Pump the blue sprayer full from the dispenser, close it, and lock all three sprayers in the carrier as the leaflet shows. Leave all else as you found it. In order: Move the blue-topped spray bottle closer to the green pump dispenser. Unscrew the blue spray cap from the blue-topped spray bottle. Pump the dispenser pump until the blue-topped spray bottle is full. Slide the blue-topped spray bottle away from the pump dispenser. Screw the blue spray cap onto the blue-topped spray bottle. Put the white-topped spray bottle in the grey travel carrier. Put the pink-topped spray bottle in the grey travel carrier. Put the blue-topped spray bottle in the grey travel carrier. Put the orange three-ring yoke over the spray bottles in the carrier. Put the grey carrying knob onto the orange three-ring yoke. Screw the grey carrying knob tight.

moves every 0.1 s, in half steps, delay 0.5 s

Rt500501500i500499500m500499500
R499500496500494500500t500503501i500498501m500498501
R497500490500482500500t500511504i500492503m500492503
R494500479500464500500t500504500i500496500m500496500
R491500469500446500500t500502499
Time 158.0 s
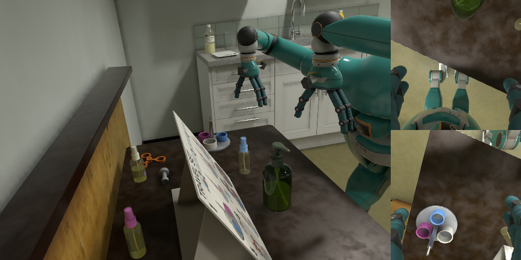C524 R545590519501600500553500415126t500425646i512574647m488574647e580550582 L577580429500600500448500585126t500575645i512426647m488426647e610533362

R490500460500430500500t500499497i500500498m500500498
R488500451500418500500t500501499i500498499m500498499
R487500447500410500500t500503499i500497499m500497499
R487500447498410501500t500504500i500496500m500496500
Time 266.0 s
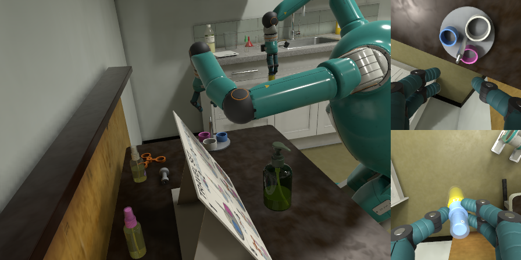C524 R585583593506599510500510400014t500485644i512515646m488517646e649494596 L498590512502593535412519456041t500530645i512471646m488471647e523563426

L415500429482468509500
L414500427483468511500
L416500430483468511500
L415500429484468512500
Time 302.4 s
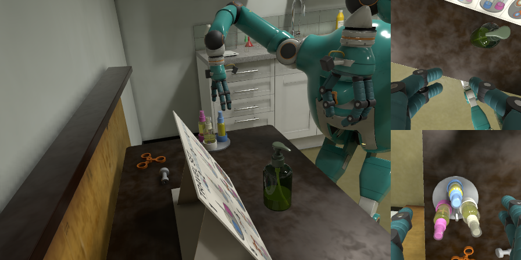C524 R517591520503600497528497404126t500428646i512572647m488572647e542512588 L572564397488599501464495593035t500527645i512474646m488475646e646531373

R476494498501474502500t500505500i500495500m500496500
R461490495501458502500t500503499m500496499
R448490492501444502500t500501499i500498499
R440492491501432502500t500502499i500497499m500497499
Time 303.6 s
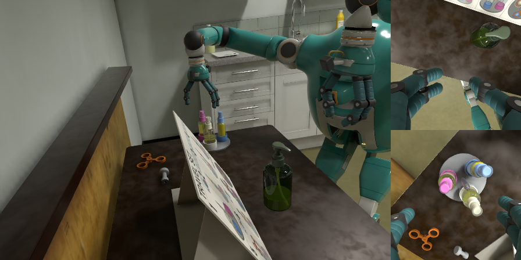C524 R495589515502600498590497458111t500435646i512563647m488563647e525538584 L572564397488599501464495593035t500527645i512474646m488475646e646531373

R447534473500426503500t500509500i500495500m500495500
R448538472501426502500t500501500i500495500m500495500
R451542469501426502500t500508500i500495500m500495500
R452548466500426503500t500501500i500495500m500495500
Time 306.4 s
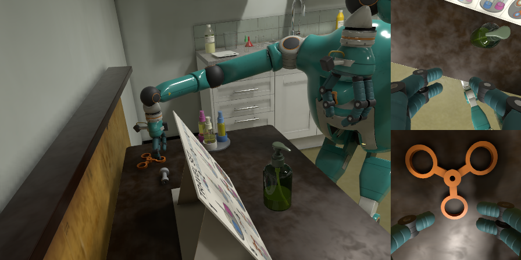C524 R454630490500600500503500600049t500466631i512532631m488532631e511570538 L572564397488599501464495593035t500527645i512474646m488475646e646531373

R500508503
R500506503502500499500
Rt500498500m500502501
Rt500509501i500493501m500493501
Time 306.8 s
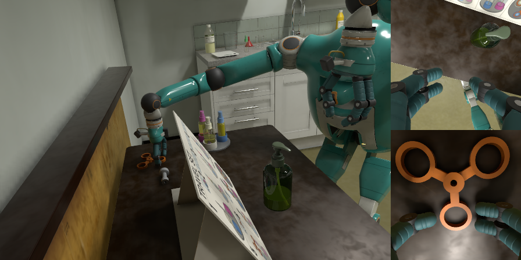C524 R453635489499600500503500600043t500469631i512530630m488529630e512571537 L572564397488599501464495593035t500527645i512474646m488475646e646531373

Rt500513501i500489501m500489501
Ri500488500m500488500
Rt500500499i500500499m500500499
Rt500503497i500498498m500498498
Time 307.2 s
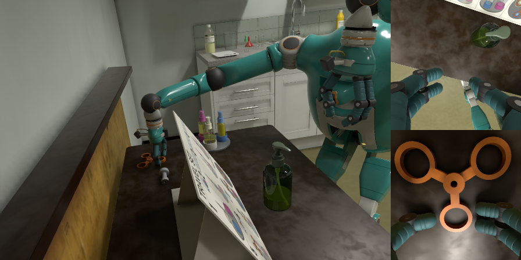C524 R453635489500600500503500600046t500468629i512531630m488531630e512571536 L572564397488599501464495593035t500527645i512474646m488475646e646531373

Rt500507495i500495496m500494496
Rt500509496i500494497
Rt500510497i500492498m500491498
Ri500492498m500491498
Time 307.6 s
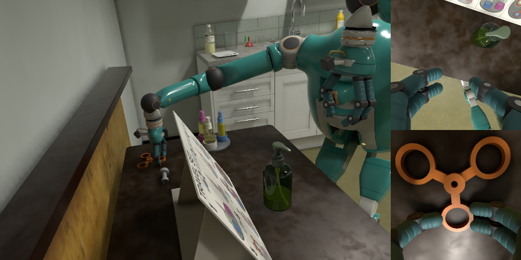C524 R453635489500600500503500600032t500475630i512524631m488525631e512571536 L572564397488599501464495593035t500527645i512474646m488475646e646531373

hold
hold
R503500500
R503494500
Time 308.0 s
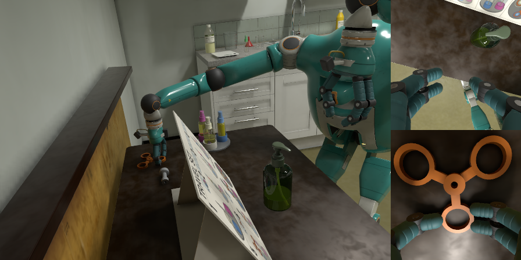C524 R453635489500600500503500600031t500476628i512524629m488525629e512571536 L572564397488599501464495593035t500527645i512474646m488475646e646531373

R500480500
R500462500t500506497i500495498m500494498
R500442500
R500426500
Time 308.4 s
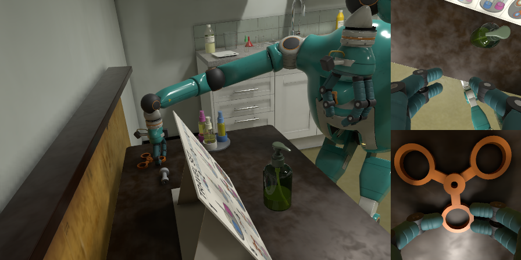C524 R453635489500600500503500600031t500476629i512524630m488525630e512571536 L572564397488599501464495593035t500527645i512474646m488475646e646531373

R500416500
R502412499
R504412502
R509414508499498498500
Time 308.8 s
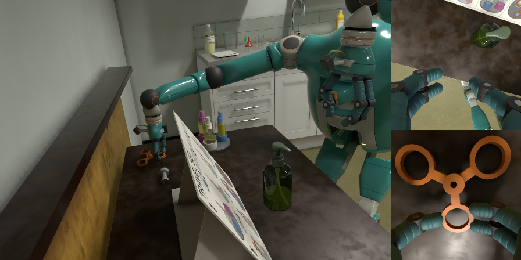C524 R454628489500600501503499600031t500476629i512524630m488525630e511568538 L572564397488599501464495593035t500527645i512474646m488475646e646531373

R520422523499496498500
R532432536500492500500
R547446552500490500500t500507497m500493498
R563456563500488500500t500508497i500494498e517472598
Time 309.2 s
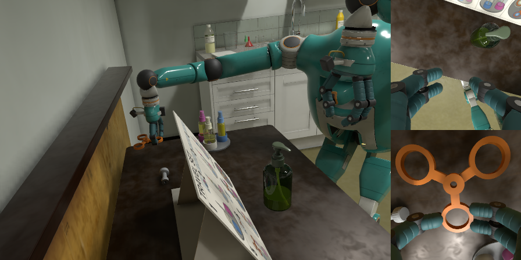C524 R454609490499600501503499600031t500476629i512524630m488525630e510560539 L572564397488599501464495593035t500527645i512474646m488475646e646531373

R575468566500486500500t500509496i500493497m500492497e527466608
R583478565499484498500t500510496i500492497m500491497
R589490560500484497500t500511495i500491497m500490496
R593492552500484497500
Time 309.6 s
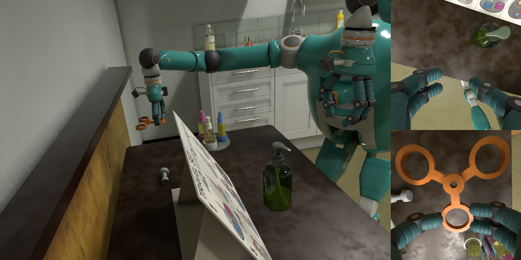C524 R460594497499600500498500600031t500476629i512524630m488525630e510554550 L572564397488599501464494593035t500527645i512474646m488475646e646531373

R599502547500484497500
R600510542499486498500
R594514534499486498500
R583516527499488498500
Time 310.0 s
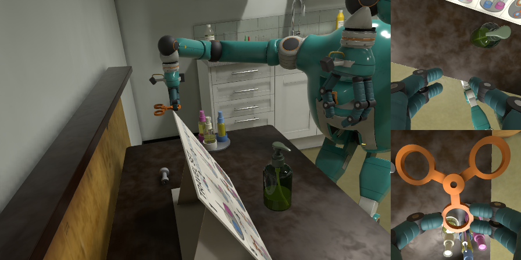C524 R478589511499600500487499599031t500476629i512524630m488524630e518545573 L572564397488599501464494593035t500527645i512474646m488475646e646531373

R562514518499492498500
R541510511499494498500
R519506505t500509496i500493497m500491497
Rt500507497i500494498m500493498
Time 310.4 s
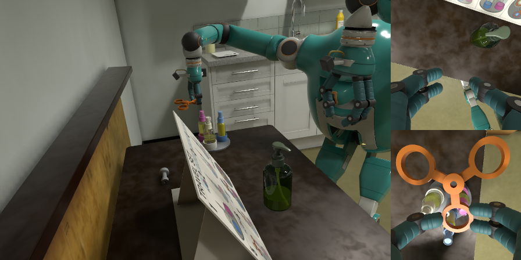C524 R499591521499600501476499597031t500476629i512524630m488524630e532527588 L572564397488599501464494593035t500527645i512474646m488475646e646531373

hold
hold
R505502496500502500500
R510506493
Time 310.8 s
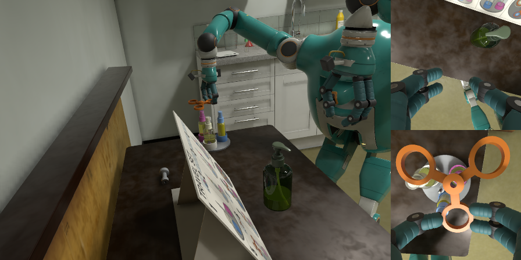C524 R509593524500600500472500596031t500476629i512524630m488524630e540517590 L572564397488599501464495593035t500527645i512474646m488475646e646531373

R517512487498502501500
R521516481497504502500
R524518479497506502500
R524520482
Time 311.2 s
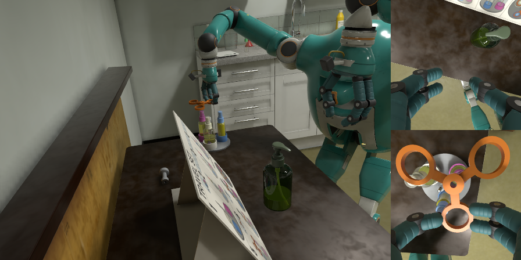C524 R509593524500600500473500596031t500476629i512524630m488524630e540517590 L572564397488599501464495593035t500527645i512474646m488475646e646531373

R517524487498504501500
R510526493
R505526496
R502526499
